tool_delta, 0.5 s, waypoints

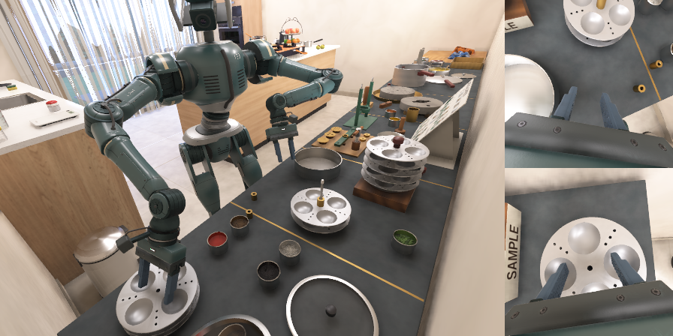R -261 526 343, -24 88 -40, -87 0 50, 76. L 98 467 819, 14 88 -45, -95 -1 -31, 42. Base. Camera 1350, -4 52 85, 100 7 0

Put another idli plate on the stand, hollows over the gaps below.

R500499501500500500454 L500500500500500500500 B500500500
